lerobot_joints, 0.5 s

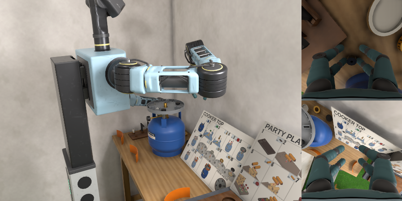R joints 87 47 -76 117 -98 90 -45, 461 -117 1119, 25 12 -96, 42 -91 0, 32, tips 19 -24 131, 19 24 131, -19 24 131, -19 -24 131. L joints 26 19 -10 48 23 -73 133, 489 359 716, 0 -1 -100, 76 -65 0, 34, tips 19 25 131, 19 -25 131, -19 -19 131, -19 19 131. Torso joints 788. Base. Camera -208 -1041 1466, 39 87 -31, 90 -42 -5
{"right_j1.pos": 86.9, "right_j2.pos": 46.6, "right_j3.pos": -76.3, "right_j4.pos": 117.5, "right_j5.pos": -98.1, "right_j6.pos": 89.7, "right_j7.pos": -44.7, "right_grip.pos": 28, "right_thumb_x.pos": 18.6, "right_thumb_y.pos": -24.0, "right_thumb_z.pos": 131.3, "right_index_x.pos": 18.6, "right_index_y.pos": 23.7, "right_index_z.pos": 131.4, "right_middle_x.pos": -18.6, "right_middle_y.pos": 24.4, "right_middle_z.pos": 131.4, "right_ring_x.pos": -18.6, "right_ring_y.pos": -24.2, "right_ring_z.pos": 130.9, "left_j1.pos": 25.6, "left_j2.pos": 18.9, "left_j3.pos": -9.8, "left_j4.pos": 47.5, "left_j5.pos": 22.6, "left_j6.pos": -72.6, "left_j7.pos": 133.4, "left_grip.pos": 30, "left_thumb_x.pos": 18.8, "left_thumb_y.pos": 24.7, "left_thumb_z.pos": 131.4, "left_index_x.pos": 18.6, "left_index_y.pos": -25.3, "left_index_z.pos": 131.5, "left_middle_x.pos": -18.6, "left_middle_y.pos": -19.3, "left_middle_z.pos": 130.8, "left_ring_x.pos": -18.6, "left_ring_y.pos": 19.1, "left_ring_z.pos": 130.8, "t1.pos": 788.4, "forward.pos": 0.0, "left.pos": 0.0, "turn_left.pos": 0.0}

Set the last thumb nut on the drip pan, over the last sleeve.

{"right_j1.pos": 86.9, "right_j2.pos": 46.6, "right_j3.pos": -76.3, "right_j4.pos": 117.5, "right_j5.pos": -98.1, "right_j6.pos": 89.7, "right_j7.pos": -44.6, "right_grip.pos": 28, "right_thumb_x.pos": 19.1, "right_thumb_y.pos": -23.4, "right_thumb_z.pos": 131.5, "right_index_x.pos": 18.6, "right_index_y.pos": 23.5, "right_index_z.pos": 131.4, "right_middle_x.pos": -18.6, "right_middle_y.pos": 24.3, "right_middle_z.pos": 131.5, "right_ring_x.pos": -18.6, "right_ring_y.pos": -24.4, "right_ring_z.pos": 130.6, "left_j1.pos": 23.7, "left_j2.pos": 19.9, "left_j3.pos": -9.7, "left_j4.pos": 53.0, "left_j5.pos": 22.9, "left_j6.pos": -75.9, "left_j7.pos": 133.4, "left_grip.pos": 30, "left_thumb_x.pos": 19.1, "left_thumb_y.pos": 24.8, "left_thumb_z.pos": 131.3, "left_index_x.pos": 18.6, "left_index_y.pos": -25.3, "left_index_z.pos": 131.4, "left_middle_x.pos": -18.6, "left_middle_y.pos": -1.3, "left_middle_z.pos": 123.8, "left_ring_x.pos": -18.6, "left_ring_y.pos": 1.1, "left_ring_z.pos": 123.8, "t1.pos": 788.4, "forward.pos": 0.0, "left.pos": 0.1, "turn_left.pos": 0.0}
